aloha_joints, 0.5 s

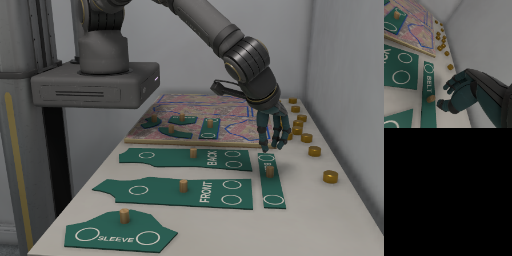R joints 56 64 22 66 20 57 -107, 494 -259 77, 0 0 -100, 64 76 0, 24, tips 12 21 104, 18 58 105, 3 57 105. Torso joints 566. Base. Camera 423 -1047 365, -11 94 -31, 99 12 0
[0.974, 1.124, 0.390, 1.148, 0.352, 0.992, -1.864, 0.30, 0.012, 0.021, 0.104, 0.018, 0.058, 0.105, 0.003, 0.057, 0.105, 0.566, 0.000, 0.000, 0.000]

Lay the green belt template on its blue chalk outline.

[0.968, 1.149, 0.392, 1.149, 0.350, 0.973, -1.879, 0.30, 0.012, 0.021, 0.104, 0.018, 0.058, 0.105, 0.003, 0.057, 0.105, 0.565, 0.000, 0.000, 0.000]
